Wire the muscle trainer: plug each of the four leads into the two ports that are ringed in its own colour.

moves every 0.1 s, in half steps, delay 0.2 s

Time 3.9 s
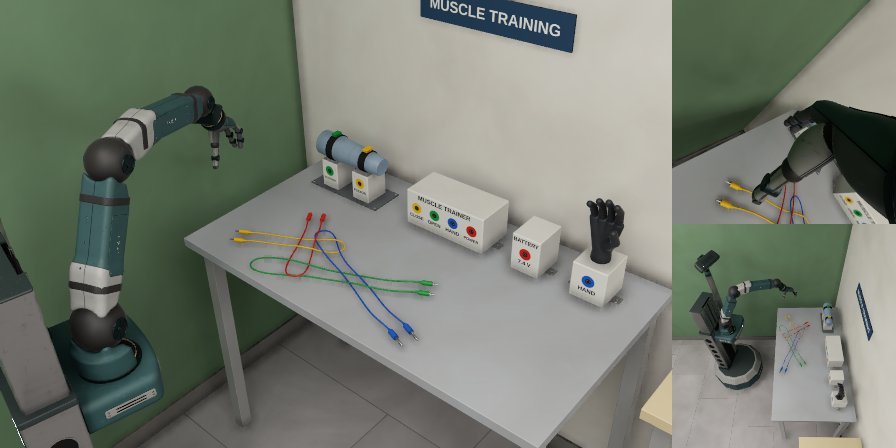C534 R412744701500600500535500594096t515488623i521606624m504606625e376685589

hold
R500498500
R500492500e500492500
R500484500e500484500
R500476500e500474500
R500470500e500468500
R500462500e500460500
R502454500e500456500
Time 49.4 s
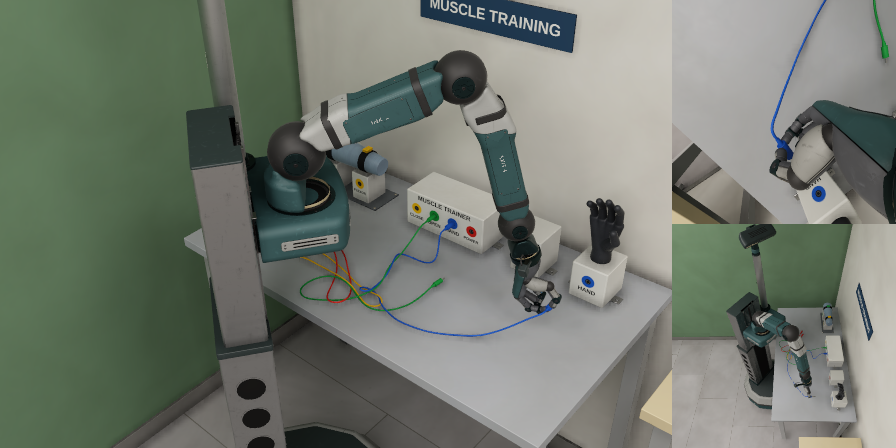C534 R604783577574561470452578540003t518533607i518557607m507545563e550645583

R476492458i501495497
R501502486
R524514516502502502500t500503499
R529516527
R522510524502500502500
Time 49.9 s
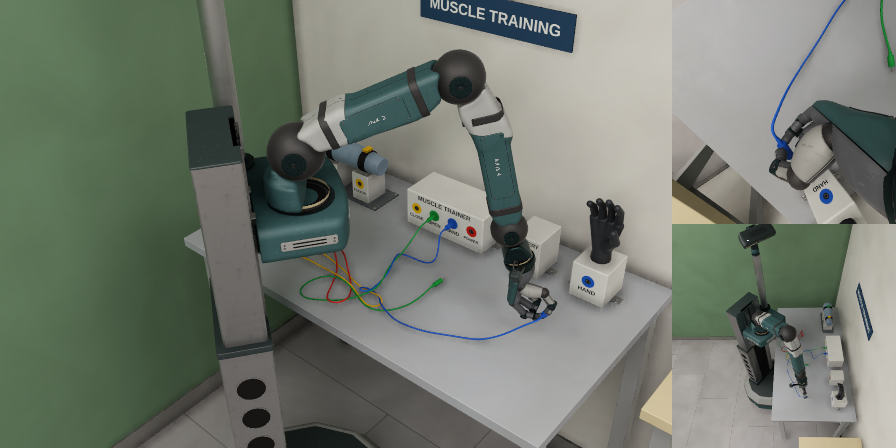C534 R602783572574560469453579540003t518533606i518558607m507545563e550645580

hold
R502500504
hold
hold
hold
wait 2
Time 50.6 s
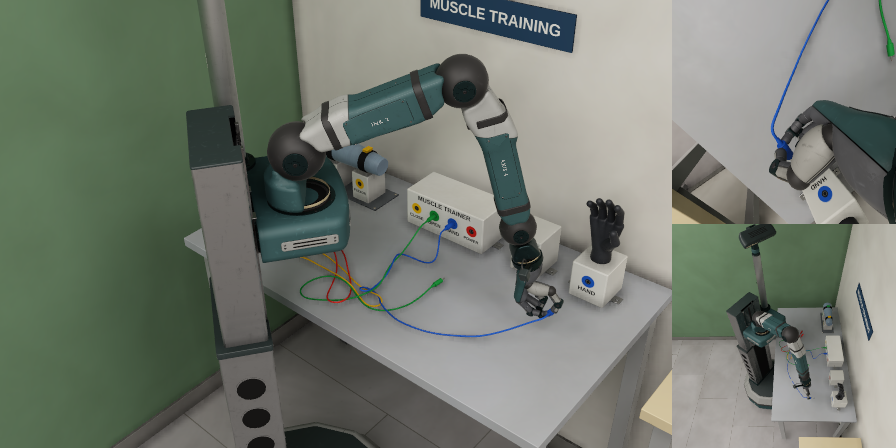C534 R605784575574560469453578541003t518533607i518558607m507545563e551647582

R513504513500500502500
R527510530502498502500
R541518552502498504500
R552524567502498504500
R559526575502498504500
R557524571502498504500t500504498
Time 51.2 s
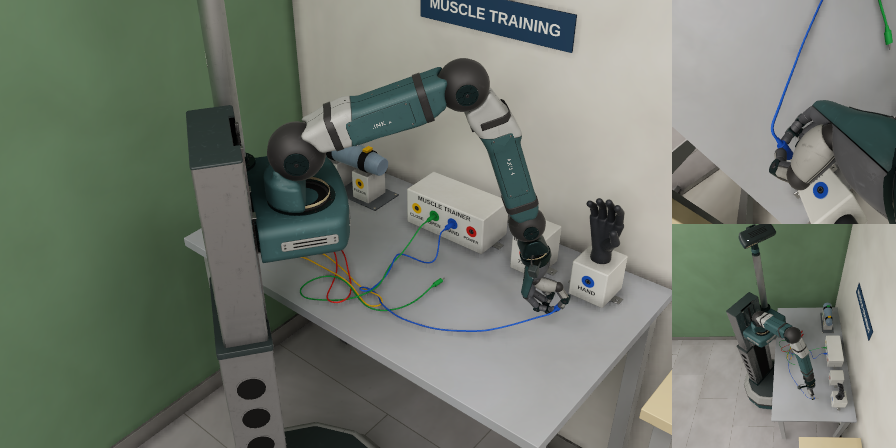C534 R614788584573563471451576542003t518533607i518558607m507545563e553653588

R545518556502500504500
R530512539t500505498i501494497
R514506521t500504498i501495497
hold
R500498502
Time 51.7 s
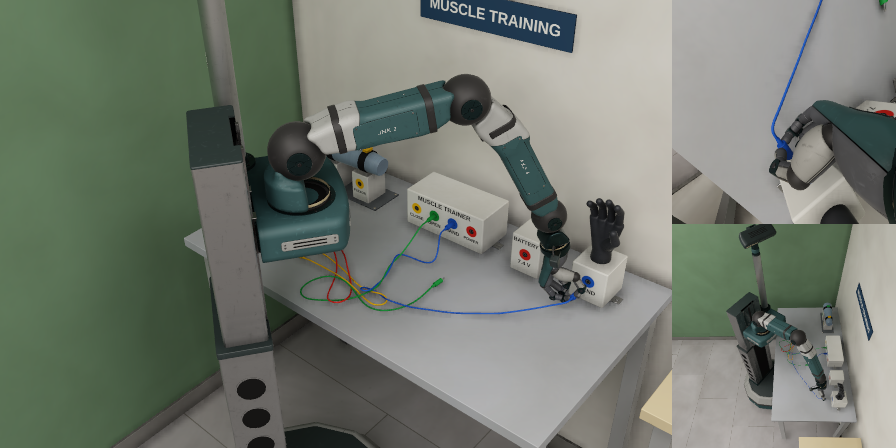C534 R624792597571565473448574543003t518533607i518558607m507545563e554663594

R498498502500498500500t500503499
hold
R500500498500500500500
hold
hold
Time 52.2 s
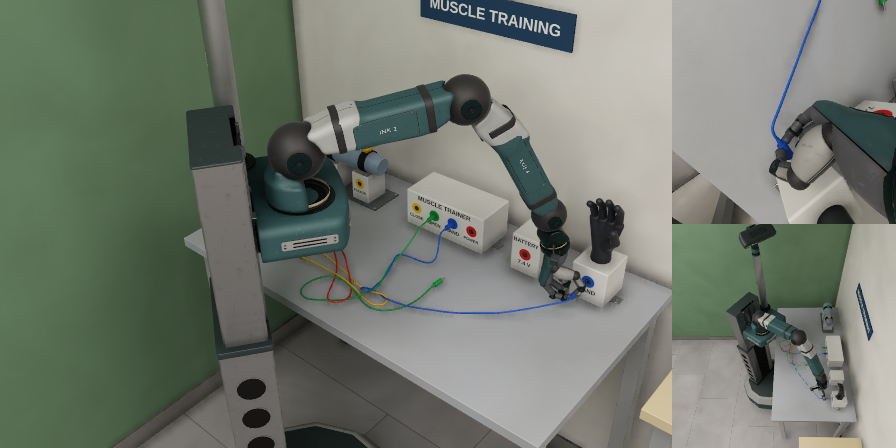C534 R624792597571565473448574542003t518533607i518558607m507545563e554663595

hold
R500500498
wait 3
R507500507500500498500
R511500513
R513500513500500498500
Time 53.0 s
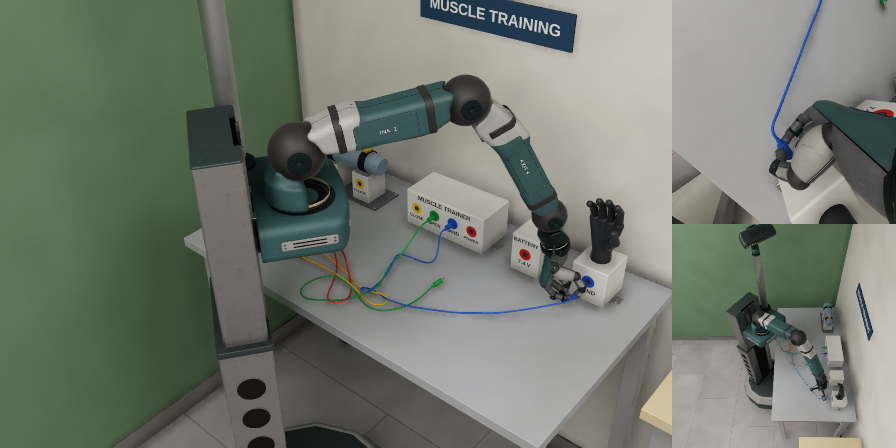C534 R624792597571565473449575542003t518533607i518558607m507545563e554663595

R511500511
R509498511500500500500
R507498511
hold
R502500502
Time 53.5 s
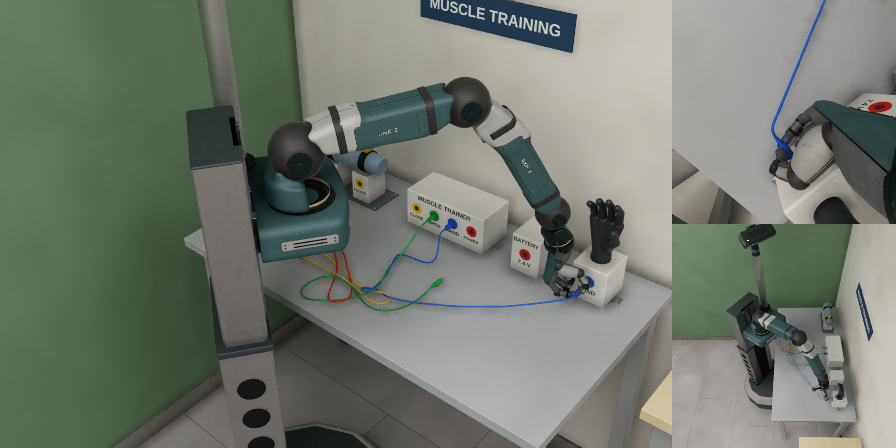C534 R627792600572564473449575543003t518533607i518558607m507545563e555665596

hold
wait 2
R500500500500500500500
hold
R500500502
hold
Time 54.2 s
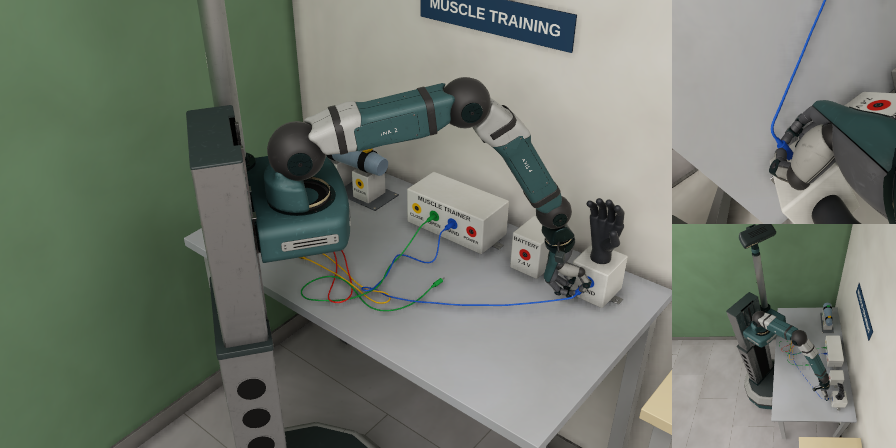C534 R627792600572564474449575543003t518533607i518558607m507545563e555665596

hold
hold
R502500502500496496500t500507497i501493497m500500501
R502500504499492490500t501510495i502490495
R504500504499490486500
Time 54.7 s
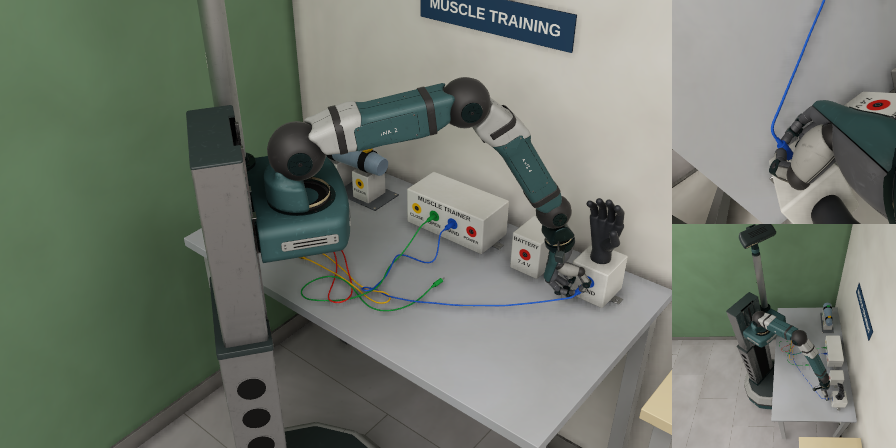C534 R628792601573564474449575542003t518533607i518557607m507545563e555665596

R505500506499490486500t501511495i502489494
R507502507499492488500m500500499
R511500511499492490500
R515500515t501513494i503487492
R518498518t501515493i503485491
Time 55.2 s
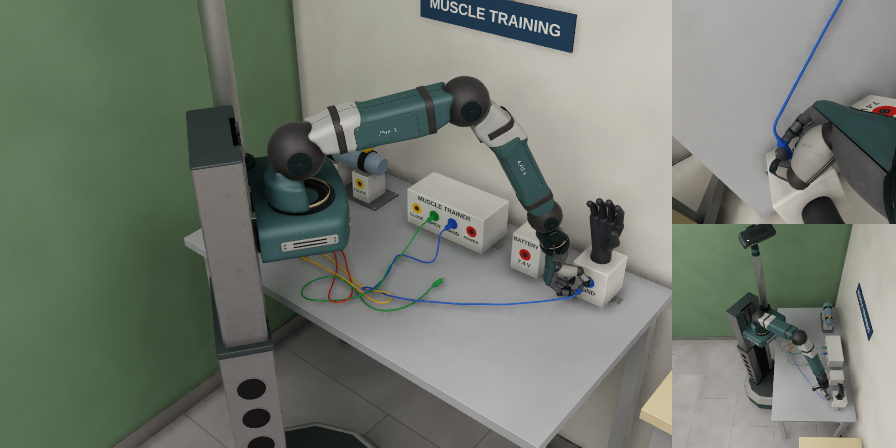C534 R629792602581555480454580538002t518534606i518557608m507545563e554665597

R518498518502500500500t501517491i504483489
R522496520t500519490i504482487
R524496522t501521488i504480487
R522498520t501521487i505479485
hold
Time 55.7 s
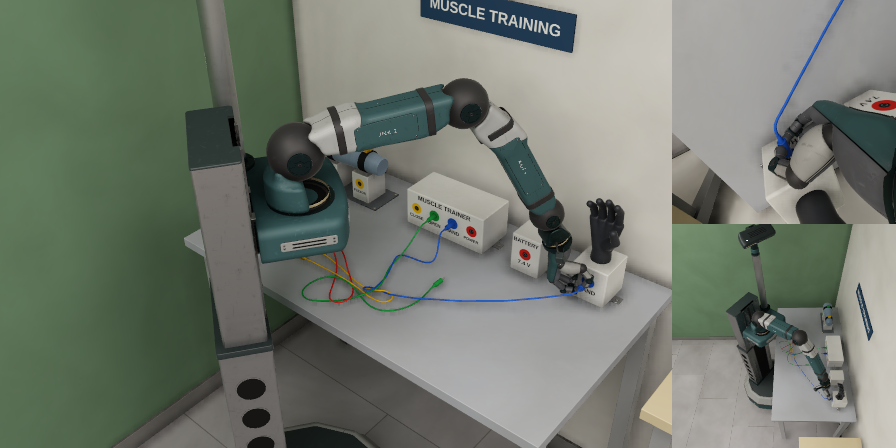C534 R632792606581555481454580538001t520535605i519557608m507545563e554667598

R513498511
hold
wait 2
R509496505500502500500
R504496502
R500498498
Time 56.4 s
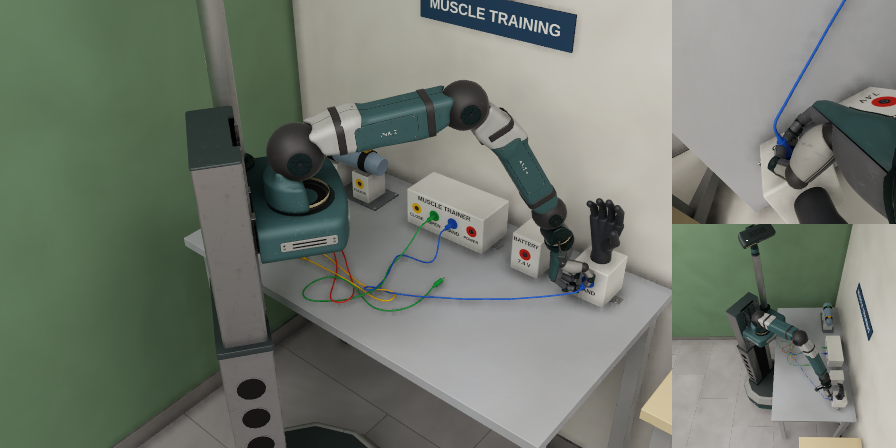C534 R632792606581556481454580538001t521535605i519557608m507545563e554667599

R498498496502502498500
R497498494
R499498494500502500500
hold
R498498496500502500500
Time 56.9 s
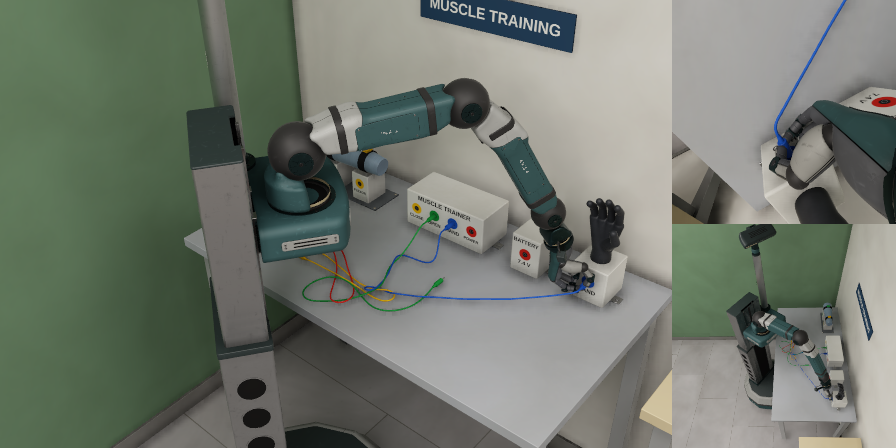C534 R632791605581555480454580538000t519536605i518558608m507545563e554666598

hold
hold
R500500500t501514493i503485491
R502500502500500500500t501503498i501496498
Rt500498500i500501500
R500500500t500496501i499503500
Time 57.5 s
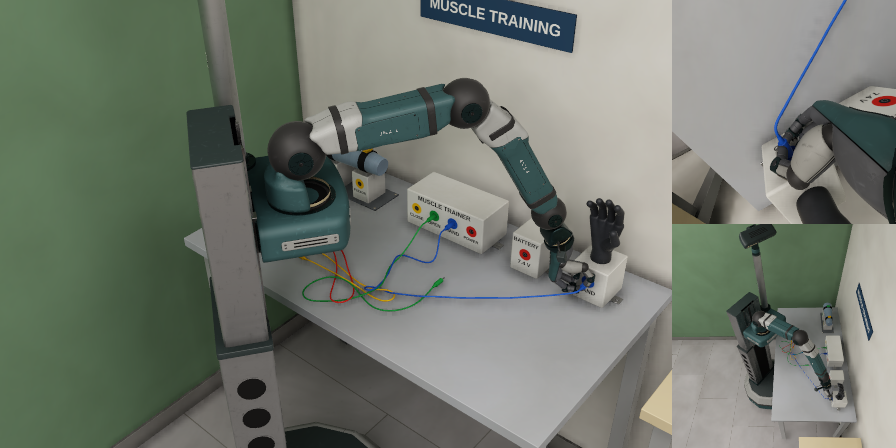C534 R632791605581555480455580539000t518536605i519558608m507545563e554666598

Rt500494501i499507499m500500501
Rt499492502i499507499m500499505
Rt499496501m500499506
Rt499499500i500501500m500500506
R498498500m500500506
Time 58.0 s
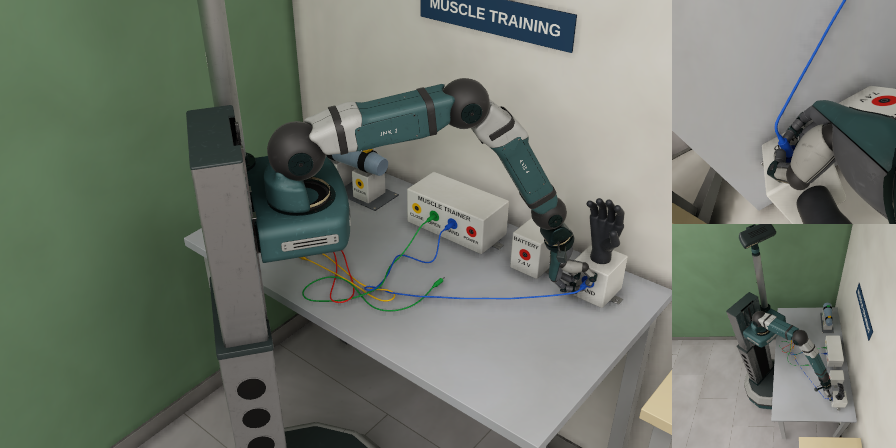C534 R632791605581555480455580539012t518528606i517566608m507544565e554666598

R489484493500502500500m500500506
R478468484502504500500i500499500
R452450482504512502500
R427444491510522503500
R403460517516534503500
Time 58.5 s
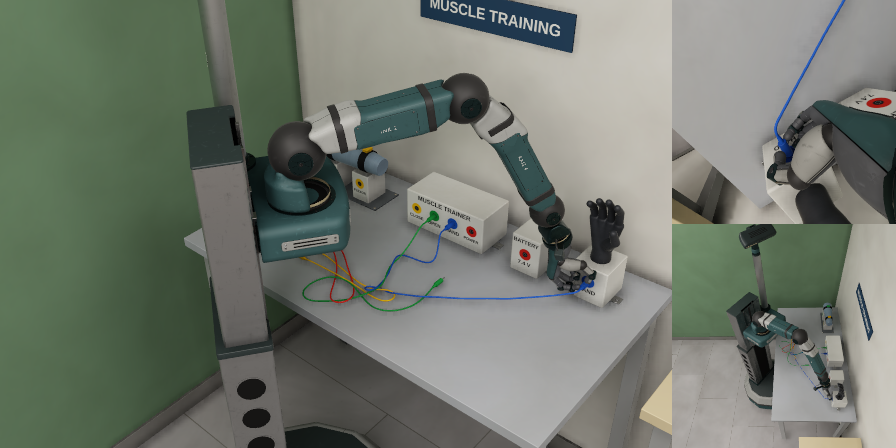C534 R629787603580555479456580540011t517529606i517566608m507544574e553658597

R390482544522542504500
R383492557525544508500
R383494559525544508500
R383494557525542508500
R381494559525542510500
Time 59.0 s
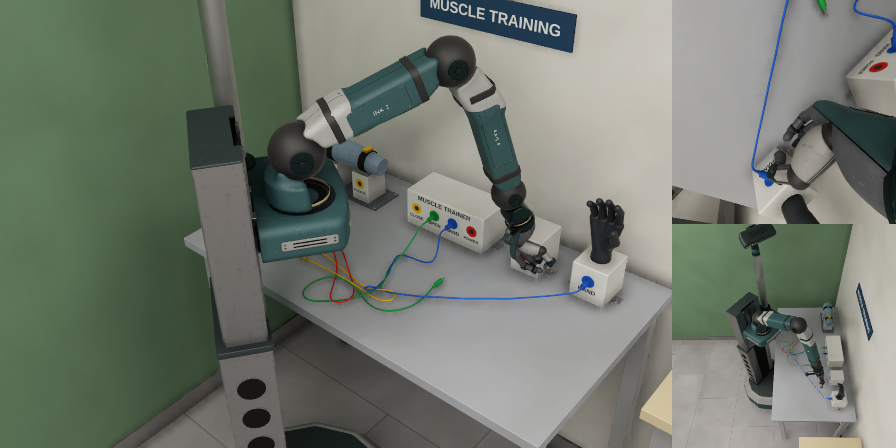C534 R602780611568563464470569566011t517529606i517565608m507544574e545642605

R381494561525540510500
R383494561523538512500
R383494559523538512500
R383494559523536514500
R383494559523534514500
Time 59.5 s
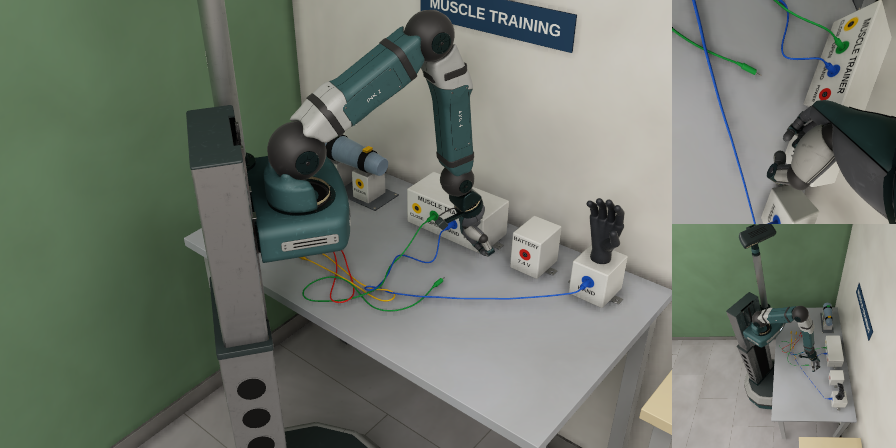C534 R570779625548577458494551586011t517529606i517565608m507544574e535635617

R381496559522532516500
R381496559522530518500
R381494559520530518500
R381494559520528520500
R379496559518526520500
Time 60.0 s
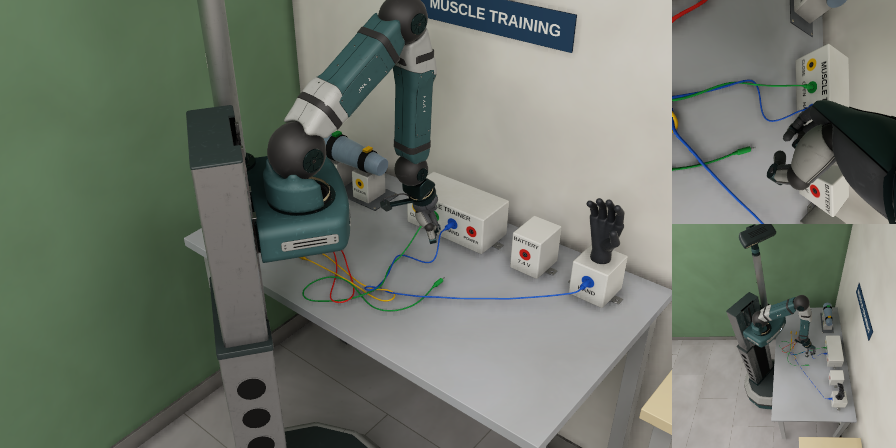C534 R539778640525590464515533593011t517529606i517565608m507544574e522631631

R379496559518526522500
R379496559516524523500
R379496559514524525500
R383496557512522525500
R417498540508514517500
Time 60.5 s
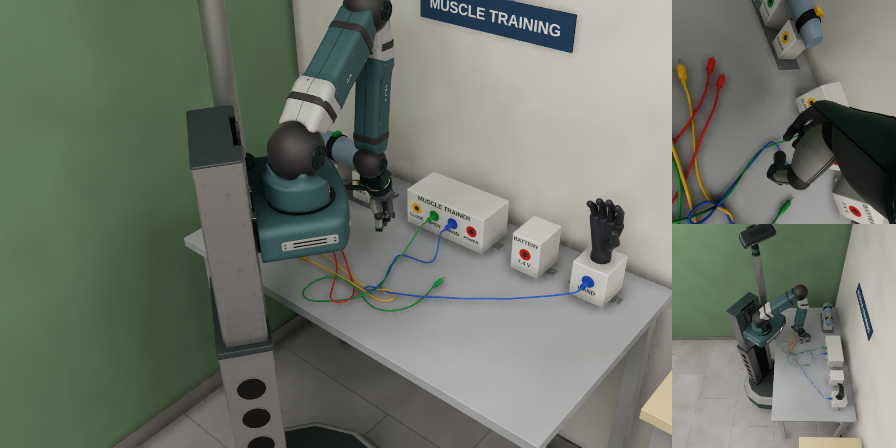C534 R508776655500597475532524592011t517529606i517565608m507544574e502630644

R462500520505506508500
hold
hold
R496500502
hold
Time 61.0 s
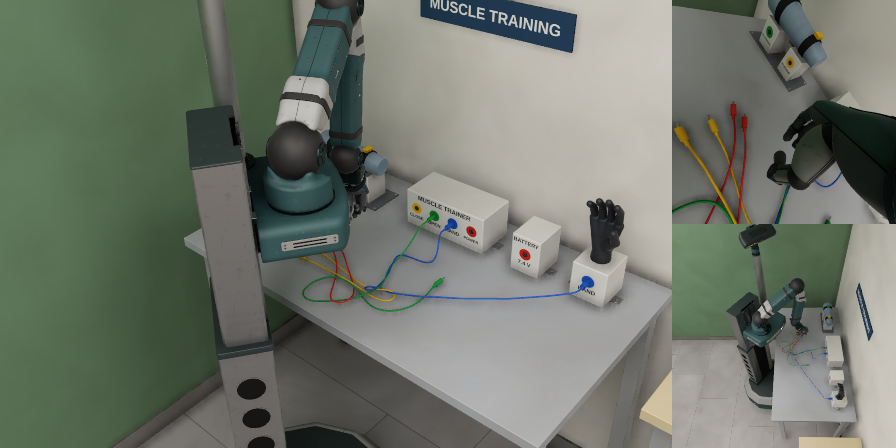C534 R495776661488597481538522590011t517529606i517565608m507544574e495631648

hold
hold
R511502489498512504500
R524504478495528509500
R543506462493548515500
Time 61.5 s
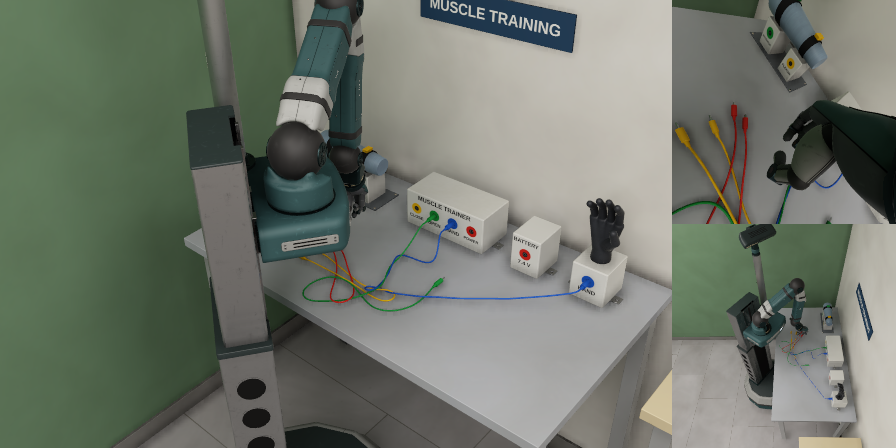C534 R494776662488597481538522590011t517529606i517565608m507544574e495631648

R556508451492564519500
R565510442490574521500
R568510435490580521500
R570510433490582521500
R570512431490582521500
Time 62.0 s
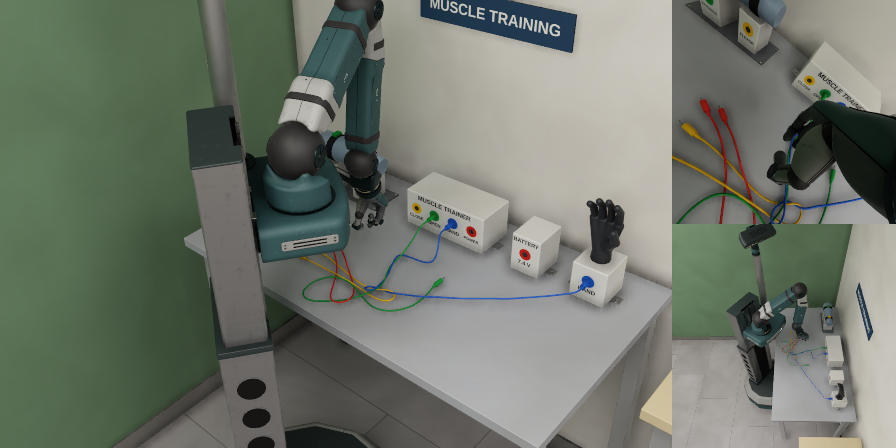C534 R506778650464592487573537558011t517529606i517565608m507544574e510631641

R568512431492582519500
R566512430492584519500
R566510430492584519500
R566510430492584517500
R564512430492582517500
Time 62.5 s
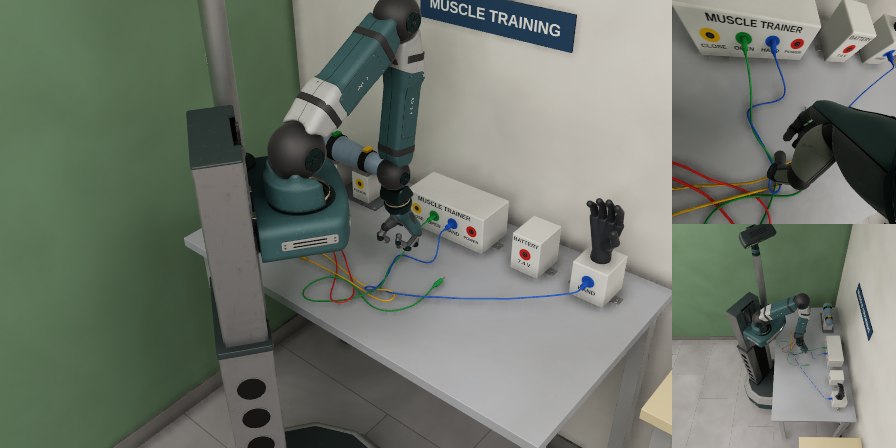C534 R522781635448584515584554491011t517529606i517565608m507544574e528633626

R562512428492582517500
R558510426490584519500
R550510427490584519500
R535512424488582517500
R521512424488582517500
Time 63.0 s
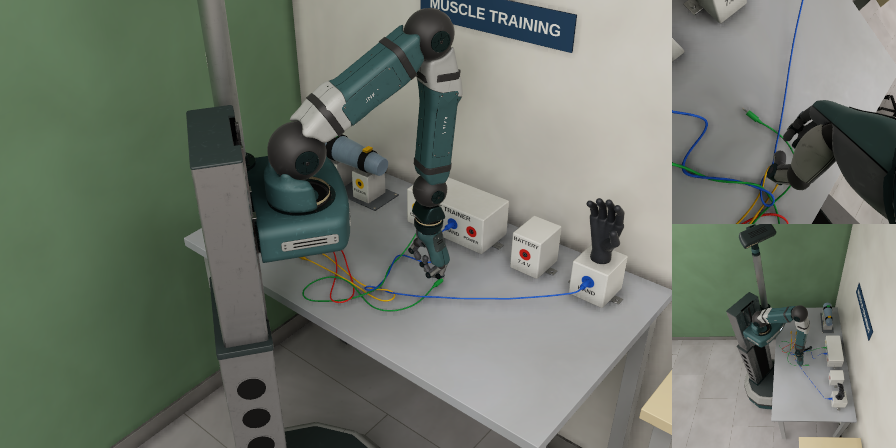C534 R538783617458579546544562435011t517529606i517565608m507544574e541636606

R507510421486582519500
R497510420486582519500
R491510419484582520500
R487510419484582520500
R487510421482580522500
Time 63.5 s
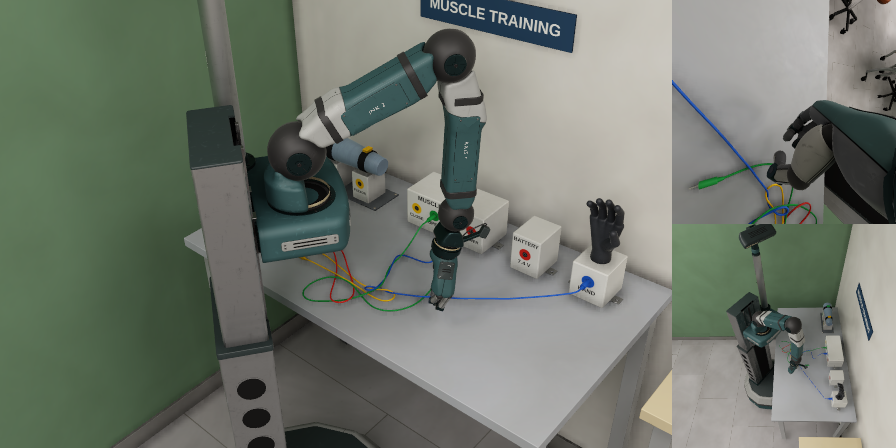C534 R542786595486580558477554419011t517529606i517565608m507544574e547640586

R487510421482580522500
R489510423480580524500
R491510421480580526500
R491510421478578528500
R493508420478576528500
